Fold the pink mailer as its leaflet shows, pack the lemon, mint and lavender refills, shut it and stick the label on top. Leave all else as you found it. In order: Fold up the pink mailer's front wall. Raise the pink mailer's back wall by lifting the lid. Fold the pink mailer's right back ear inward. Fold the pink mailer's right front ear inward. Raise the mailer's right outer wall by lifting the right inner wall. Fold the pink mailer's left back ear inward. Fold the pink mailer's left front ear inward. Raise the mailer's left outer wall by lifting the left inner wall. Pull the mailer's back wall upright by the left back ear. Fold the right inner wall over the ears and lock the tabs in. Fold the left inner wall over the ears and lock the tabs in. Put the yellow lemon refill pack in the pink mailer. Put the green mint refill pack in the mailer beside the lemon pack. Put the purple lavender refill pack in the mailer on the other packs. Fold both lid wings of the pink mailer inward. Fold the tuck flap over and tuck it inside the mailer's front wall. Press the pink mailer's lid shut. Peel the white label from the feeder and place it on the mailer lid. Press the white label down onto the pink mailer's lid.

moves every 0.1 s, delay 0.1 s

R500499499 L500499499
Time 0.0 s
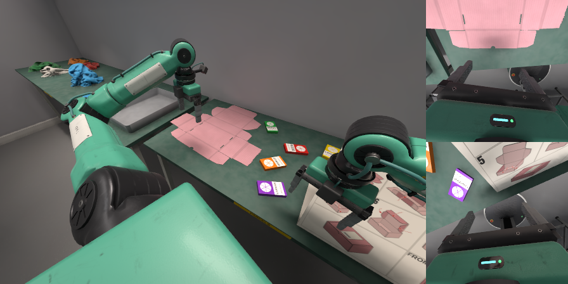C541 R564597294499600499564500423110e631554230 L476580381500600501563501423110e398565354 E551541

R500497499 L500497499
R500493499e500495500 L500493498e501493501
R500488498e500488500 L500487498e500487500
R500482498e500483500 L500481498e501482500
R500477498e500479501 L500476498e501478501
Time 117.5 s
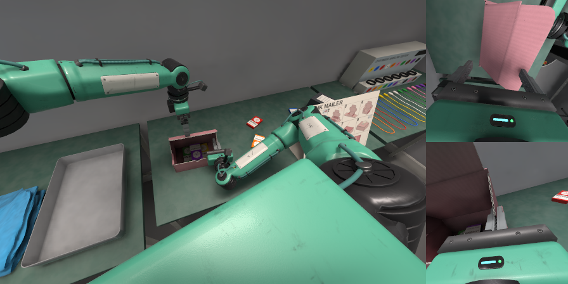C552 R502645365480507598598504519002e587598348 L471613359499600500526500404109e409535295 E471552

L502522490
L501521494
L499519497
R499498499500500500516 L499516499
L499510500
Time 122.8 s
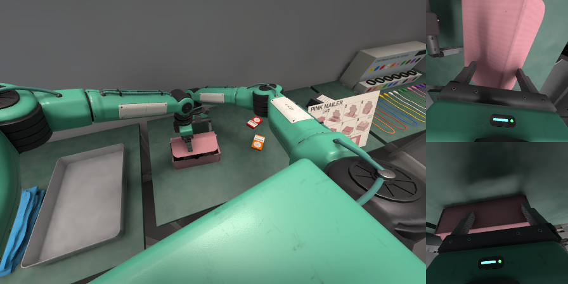C552 R481661384511588453597500522110e549583359 L472636355499600500522500402091e409546297 E471552

L498511501499500500500
L497510507497499500500
L496510508497499499500
L497510505500500500500
L497511502503500501506
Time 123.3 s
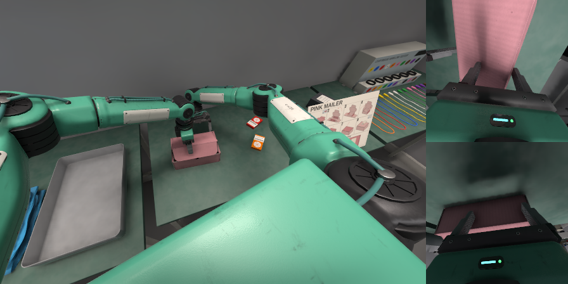C552 R481661385511588453597500522110e549583360 L473641355500600497522497403073e409551298 E471552

L498511499505500501500e500502500
L499512497506500501500e500500500
Le502501501
hold
hold
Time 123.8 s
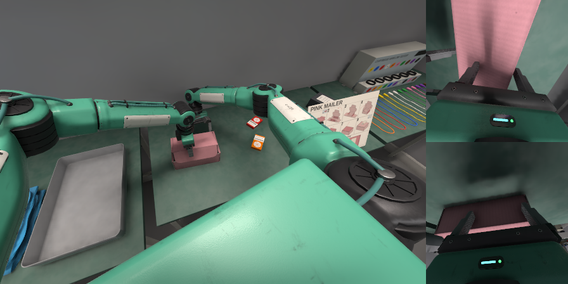C552 R481661385511588453598500522110e549583360 L473645355498600505522505402080e410550298 E471552

hold
hold
L499499501497500499500
L499495502495501498497
L499491502495501498500
L498490501497501499489
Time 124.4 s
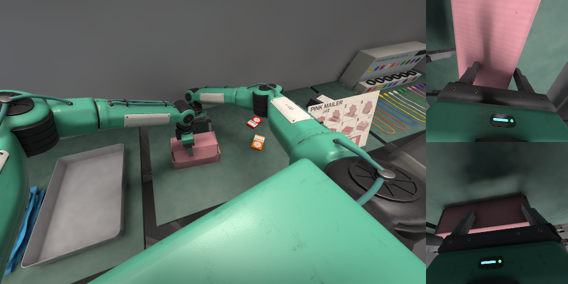C552 R481661384511588453598500522110e549583360 L473644355498600501521502402079e410550297 E471552

L498490501498500500500
L498491502499500500491
L498495504
L497499504502500500500
hold
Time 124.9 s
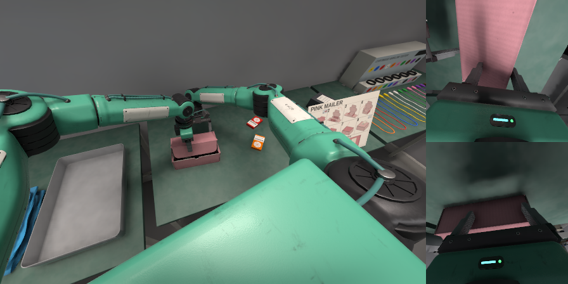C552 R482661384511588453597500522110e549583360 L472640355499600497520497402064e410550297 E471552

L498500502
hold
hold
L498503500503500501500
L498506499504500501504
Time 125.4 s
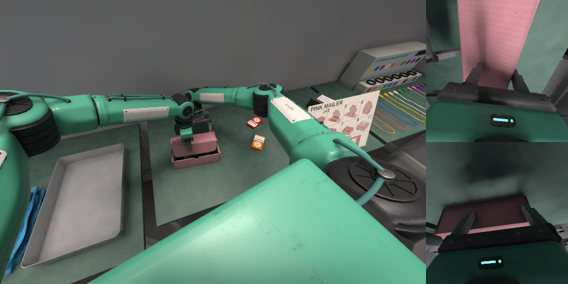C552 R482661384511588453597500522110e549583360 L472640356499600498520498402064e410550297 E471552

L498509499
L498510500503500501510
L498510500503500501500
L499509498503500501522e501502500
L500507493500500500500e502502501
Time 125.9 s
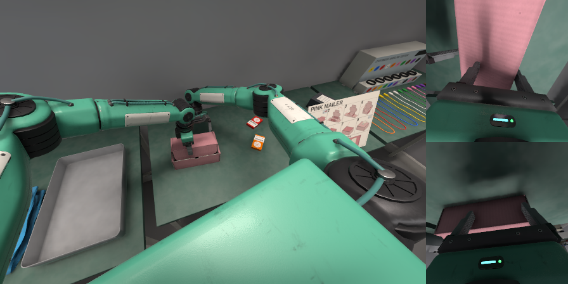C552 R482661384511588453597500522110e549583360 L472644356498600502520502402077e410551297 E471552

R503498501 L502502488498500499507
R517490516 L503503487497500499500
R534482529 L502507490
R548478528 L501511493
R556478519e537484502 L501512494
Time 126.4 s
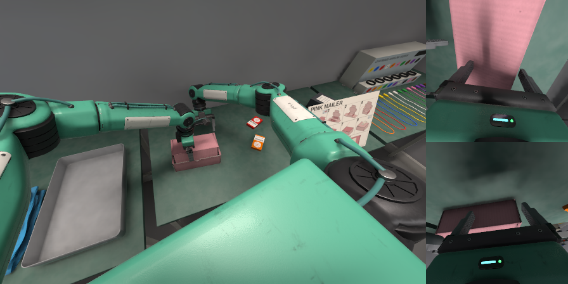C552 R489658391511588453597500523110e553581360 L473647352499600501520501402105e410551297 E471552

R557474512503496501500 L501511495
R555470510505493502500 L500510496
R551465509506491502500 L500508497
R549461509506491502460 L500506497
R547458510506491503460e540476490 L500505497
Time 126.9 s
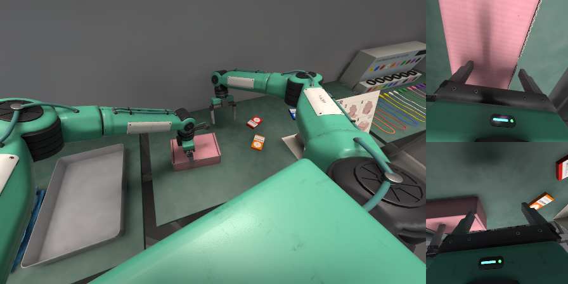C552 R518644399512591460595501531110e578571359 L473652351498600501520502402105e409554297 E471552

R547458511506491503460 L500503497
R548460511506490502460 L500495497
R550464511507490502467 L497483497
R552465512507491503500 L482467499499498500500e485480493
R553465511506491503500 L464457501500494500500e474471487
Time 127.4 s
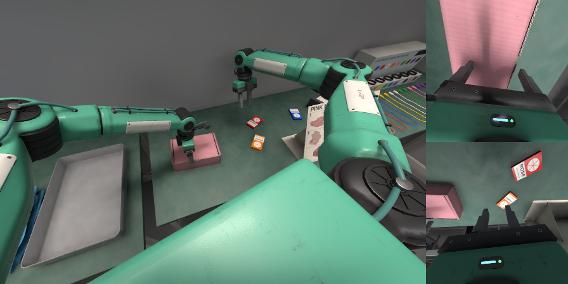C552 R543623405513595473588501548036e600560351 L472649351498600501520501402105e408553297 E471552

R552466511506491502500 L448465504500484500500e467479483
R552468511507491502500 L439479506499476499460e466490482
R554472511507491502500 L435489508499472499460e469494482
R558475509507490502500 L434492509499471500460
R561482505506490502500 L435493508500471501462
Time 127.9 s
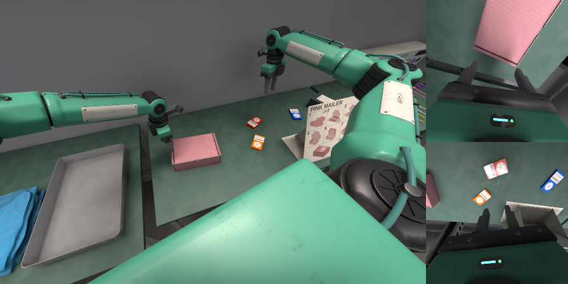C552 R572606412511599487579499562036e617555340 L446634354499600500550500413075e392542288 E471552

R563489501506491503500 L435492508500471501500
R562493500507491503500 L434492508500471500500e480501485
R563495499507491502500 L434494508500471500500e485500488
R563495499507491502500 L433496506500471501500
R563496499507490503500 L434498503500472501500
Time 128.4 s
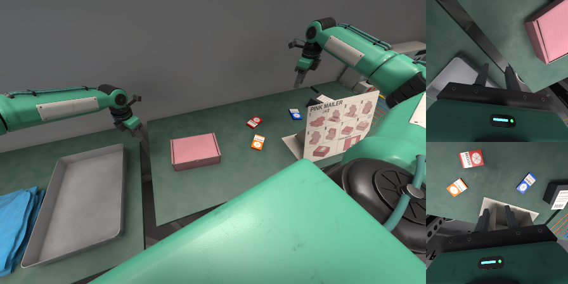C552 R605601415507600500567495574036e631555325 L411631359499600499587500451037e379542279 E471552

R563496498507490503500 L435503498500472500500e486510489
R563495498507491502500 L435508495500471500500e488511490
R563495498507491502500 L435512492500471501500e489514491
R558496498506491502500 L440512491500474501500e491515493
R537497498 L462507493500484500500e496509497
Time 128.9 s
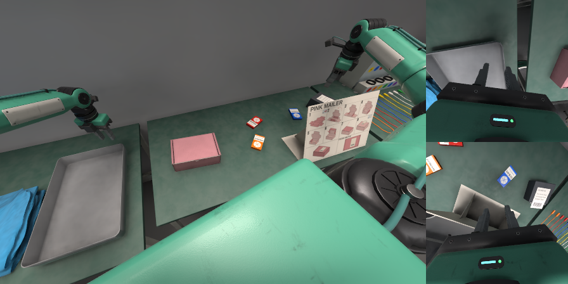C552 R639599415500599513553489584036e639556314 L376633359500600499600500503037e371546272 E471552

R513498499502498500500 L486502496500494500500e500505501
L499499499
hold
hold
hold
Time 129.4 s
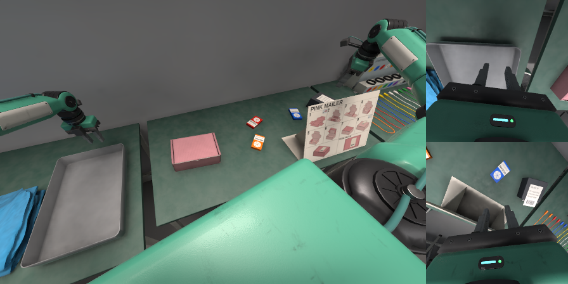C552 R649598415498599517549486586036e639556312 L367635358500600498598501518037e369548270 E471552

R498498498 L501499498
R498497498
hold
hold
hold
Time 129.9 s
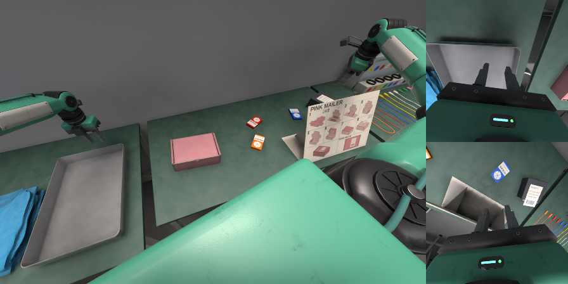C552 R649598415498599517549486586036e640556312 L367635358500600498598501517037e369548270 E471552

B499498500
B496491501
L501498498 B492480501
B488469501
R504502499 B485460502
B482452503
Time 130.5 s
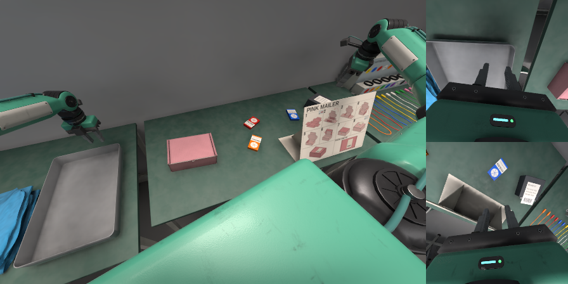C552 R649597415498599517549486586036e641556313 L368635358500600499599500517037e370548271 E471552

B479446503
B476441503
B475438503
B475437503
B476438502
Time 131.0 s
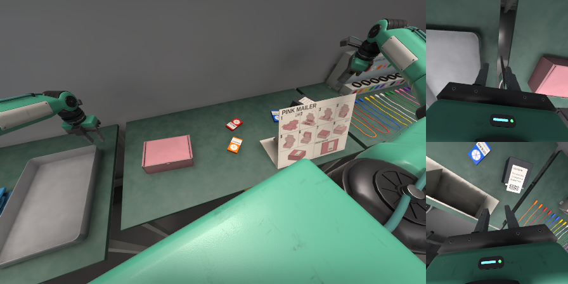C552 R649598415498599517549486586036e640556312 L368635358500600498598501517037e369548270 E471552

B477440502
B478444503
B480450503
B483457502
B487466501
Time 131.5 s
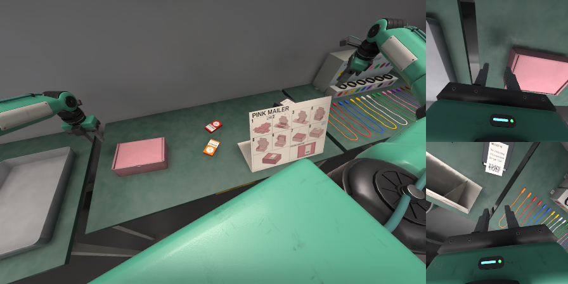C552 R648598415498599517549486586036e639556312 L367635357499600498598501517037e368548270 E471552

B491476501
B495487501
hold
hold
hold
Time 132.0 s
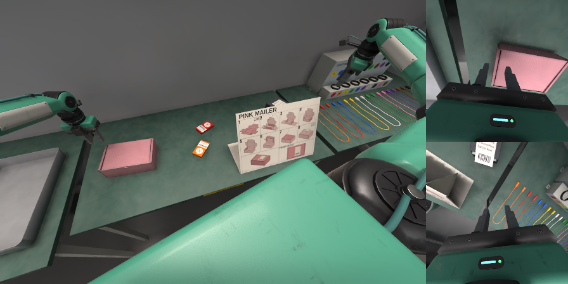C552 R648598415498599517549486586036e639556312 L366635357499600498598501517037e368548270 E471552

hold
hold
hold
hold
hold
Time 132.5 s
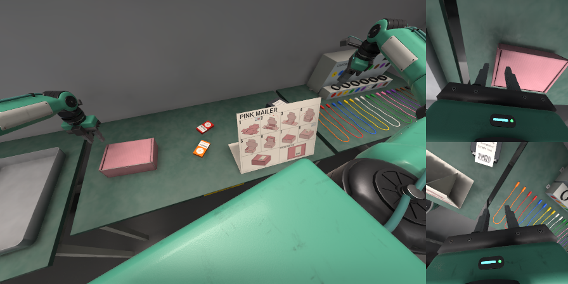C552 R649598415498599517549486586036e639556312 L367635358499600498599501517037e369548270 E471552

hold
hold
hold
R500499498
R502501498500500498500
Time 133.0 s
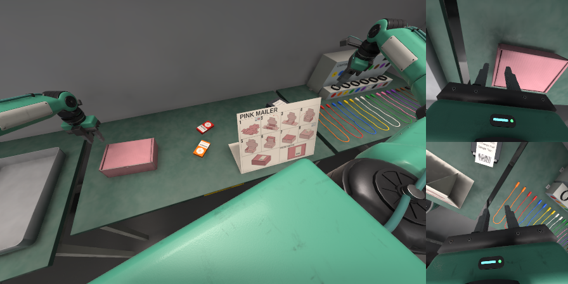C552 R649598415498599517549486586036e640556312 L367635358500600498598501517037e369548270 E471552

R505503498500500496500
R508506497500500493500
R512508496500501491500
R515510496499501489500
R518511496499500487500
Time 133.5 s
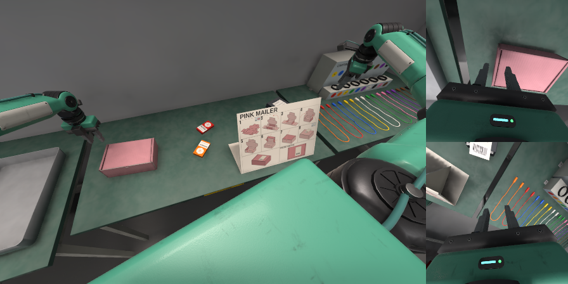C552 R652601414507598517548482586036e640556311 L367635358500600498598501517037e369548270 E471552

R520512495500499485500
R523512494500498483500
R524511495500497481500
R525509496500495480500
R525508496500494478500e502495496 Le503502503
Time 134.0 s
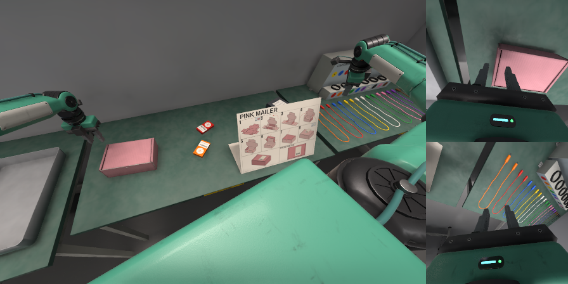C552 R664608412534593516539470587036e641557309 L367635358500600498598501517037e369548270 E471552

R524506496501492477500e501494495
R521503497500490477500e502493495 Le503502503
R518501499500487477500e502494495
R513501501500485477500e501493496
R507503504500482478500e501492496
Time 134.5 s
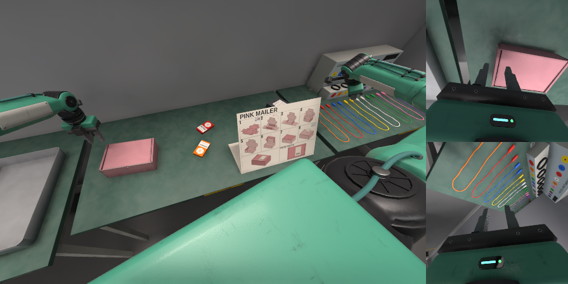C552 R676612412565572525509460591036e643553305 L367635358500600498598501517037e369548270 E471552

R496515509502479484500e500493499
R483534513506480499500
R474550515509484514500
R471551516510487522500
R472543517510489524500
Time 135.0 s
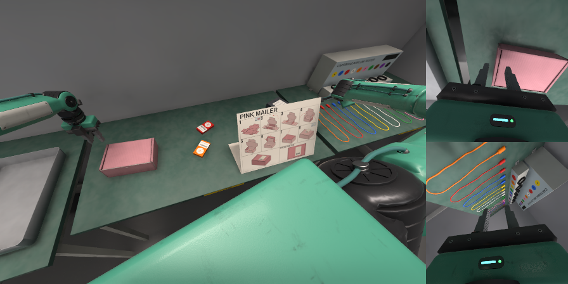C552 R672626417561559552474452584036e643551305 L367635358500600498598501517037e369548271 E471552

R474531519510488522500
R475521520511486519500
R477514519511486517500
R477509517510485517500
R477505514509484515500
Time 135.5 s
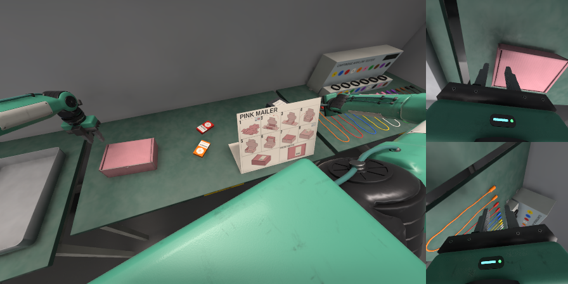C552 R658643428522564574479429567036e641555309 L367635358500600498598501517037e369548270 E471552

R476502510509484513500
R476499506508483511500
R477497502507482510500
R478497497506482508500
R479497494505482507500
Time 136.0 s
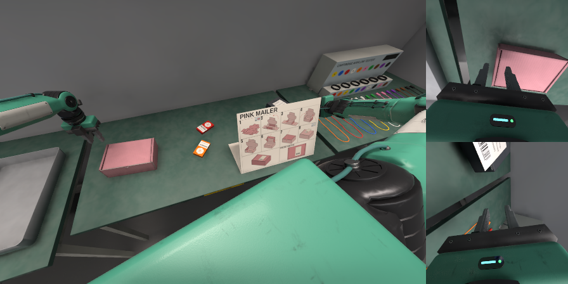C552 R647645434484553584480415549036e639560314 L367635358500600498598501517037e369548270 E471552

R480498491504482506500
R482498489502483506500
R484497487501485505500
R485498486501486505500
R487498486500487505500
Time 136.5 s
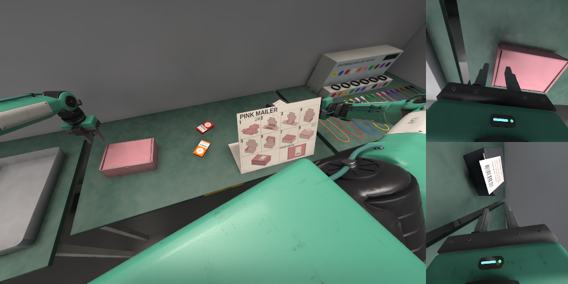C552 R637644429454544577477410538036e637563316 L367635358500600498598501517037e369548270 E471552

R489498486500489504500
R491498487500491503500
R493498489500492503500
R495498491499494502500
R496499493499496501500
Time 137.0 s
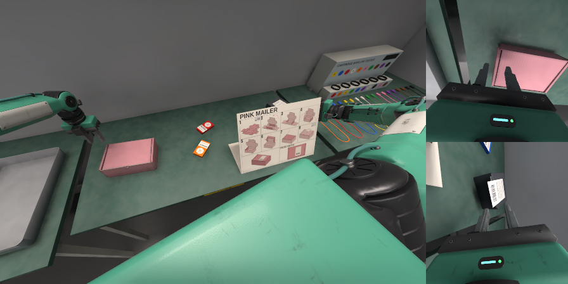C552 R632644423437540566477409533036e636566318 L367635358500600498598501517037e369548270 E471552

R498498496500498501500
R499498497
R499498498
hold
hold
hold
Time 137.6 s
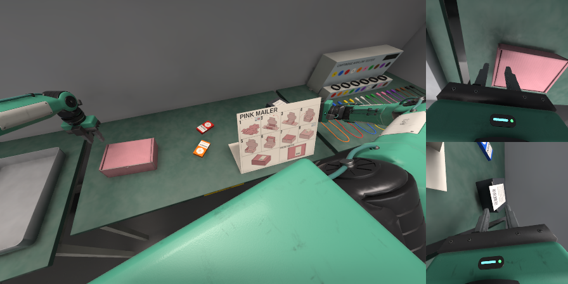C552 R630644422434540563477408533036e636566318 L367635358500600498598501517037e369548270 E471552

hold
R501498499
hold
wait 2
R493509502
R487518505e489515513
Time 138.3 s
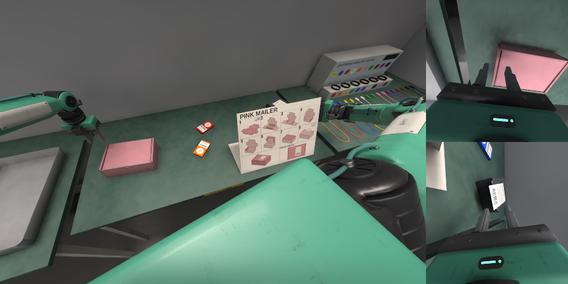C552 R631644422434540563477408533036e636566318 L367635358500600498598501517037e369548270 E471552

R483517509e487514515
R484508513
R482502515500500499500
R482499516500500499494
R486498512
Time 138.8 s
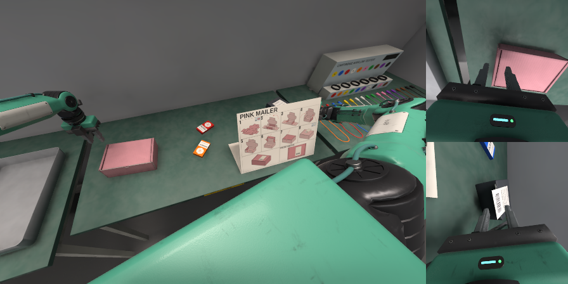C552 R622651429434540563476409533036e631572323 L367635357500600498598501517037e369548270 E471552

R492499506
R496498502
hold
hold
R500498498500500500470
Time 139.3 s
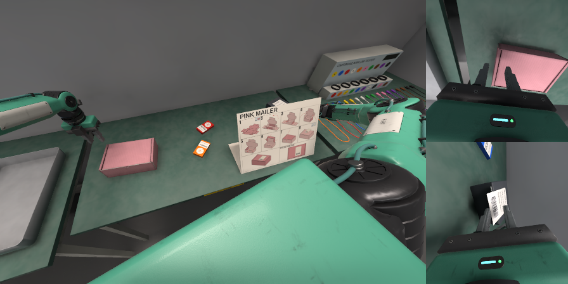C552 R619651432434540563476409533030e629573325 L367635357500600498598501517037e369548270 E471552

hold
hold
hold
hold
hold
hold
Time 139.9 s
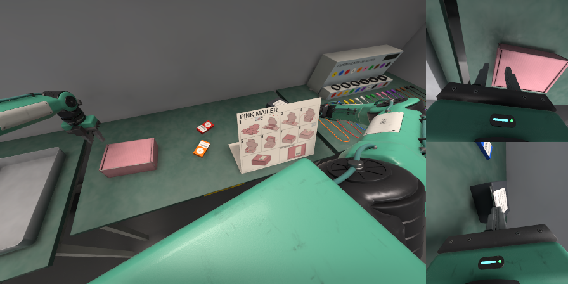C552 R619651432434540563476409533000e629573325 L367635358500600498598501517037e369548270 E471552

R499496498
R499491498
R499484498
R499477499
R499468499
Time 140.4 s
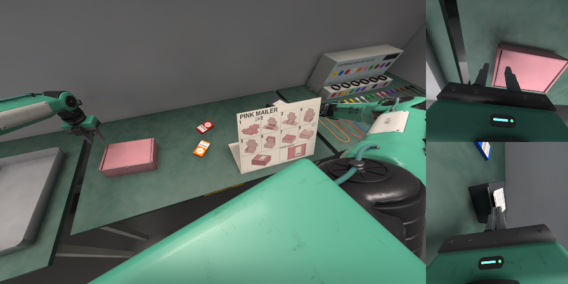C552 R619648432434540563476409533000e630571324 L367635357500600498598501517037e369548270 E471552

R499460499
R500455499
R499457499
R499472499
hold
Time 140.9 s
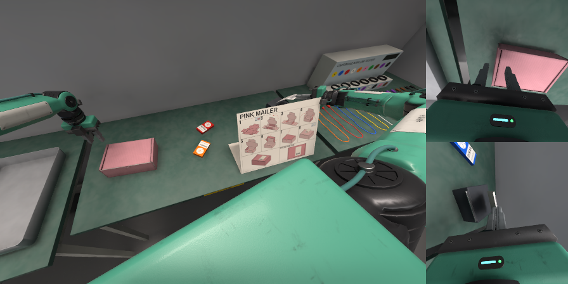C552 R619628432434541563476409533000e637561316 L367635358500600498598501517037e369548270 E471552

hold
hold
R500498498
hold
R500498497
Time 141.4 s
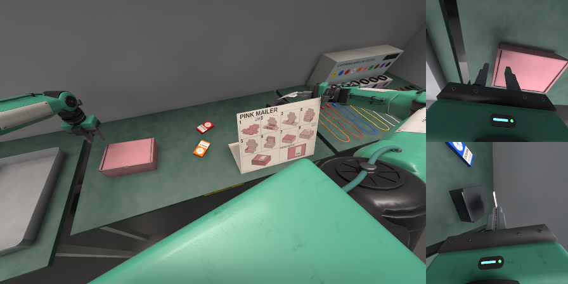C552 R618626432434540563476409533000e638560315 L367635357500600498598501517037e369548270 E471552

hold
hold
R500498498
hold
hold
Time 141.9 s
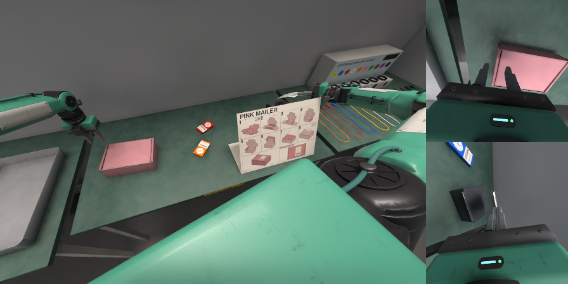C552 R619626432434540563476409533000e638560315 L367635358500600498598501517037e369548270 E471552

R502472498501502500500
R503446497
R502432495501503501500
R495434496501503501500
R479442499503503502500
